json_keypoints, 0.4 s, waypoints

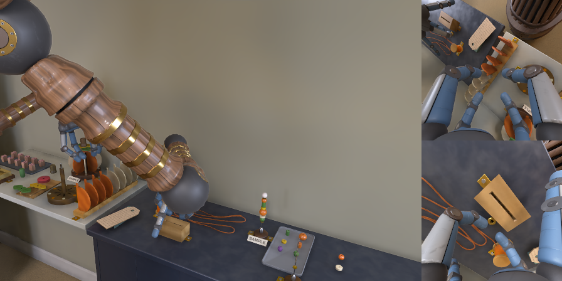R 643 -149 37, 0 0 -100, -15 99 0, 31, tips 0 -25 163, 144 0 160, 0 25 163, -144 0 160. L 594 254 207, 4 -42 -91, -99 12 -10, 69, tips 0 44 179, 45 0 179, 0 -45 179, -45 0 179. Base. Camera -229 -818 746, 80 49 -35, 53 -85 3
{"right": {"points": [643.1, -148.6, 156.9, 647.1, -173.8, 36.9, 639.4, -123.7, 36.9], "thumb": [0.0, -25.1, 162.7], "index": [143.7, 0.0, 159.7], "middle": [0.0, 25.2, 162.6], "ring": [-143.7, 0.0, 159.6]}, "left": {"points": [589.2, 304.3, 315.4, 550.0, 259.0, 202.3, 638.3, 248.6, 211.1], "thumb": [0.0, 44.4, 179.0], "index": [44.7, 0.0, 178.7], "middle": [0.0, -44.6, 178.8], "ring": [-44.7, 0.0, 178.7]}, "base": [0.0, 0.0, 0.000]}

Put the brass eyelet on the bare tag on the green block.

{"right": {"points": [642.9, -148.3, 120.6, 647.1, -173.6, 0.7, 638.9, -123.4, 0.6], "thumb": [0.0, -26.0, 162.5], "index": [146.9, 0.0, 156.7], "middle": [0.0, 25.5, 162.3], "ring": [-147.0, 0.0, 156.7]}, "left": {"points": [589.7, 303.7, 313.5, 550.3, 258.3, 200.3, 639.0, 247.9, 209.2], "index": [44.3, 0.0, 178.3], "middle": [0.0, -45.1, 178.4], "ring": [-44.3, 0.0, 178.3]}, "base": [-0.1, -0.1, 0.000]}
